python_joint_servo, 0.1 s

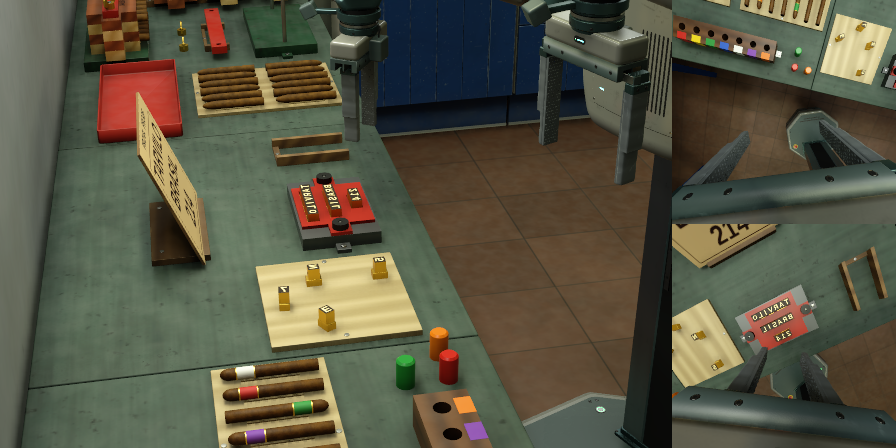R joints 109 59 -101 130 -79 88 125, 458 -285 170, 0 0 -100, -82 -57 0, 60. L joints 120 51 -89 120 119 -101 72, 460 248 325, 0 0 -100, 0 -100 0, 128. Torso joints 704. Base. Camera 1361 1184 921, -44 -76 -48, -86 51 -3
right.servo_j([1.903, 1.028, -1.755, 2.264, -1.380, 1.540, 2.184])
right.gripper.move(0.060)
left.servo_j([2.092, 0.888, -1.557, 2.092, 2.070, -1.760, 1.255])
left.gripper.move(0.128)
torso.move(0.704)
base.move(0.000, 0.000, 0.000)

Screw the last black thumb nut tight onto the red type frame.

finish()
